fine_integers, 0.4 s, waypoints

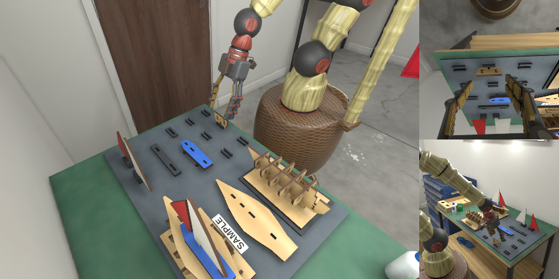R 404 -45 889, 38 4 -92, -11 99 0, 82. Base. Camera 765 501 1361, -36 -63 -69, -85 52 -4
40447,-4470,88941,-1572,27438,318,8201,0,0,0

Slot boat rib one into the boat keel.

40578,-4434,86202,-1467,27488,253,8201,-1,8,-1
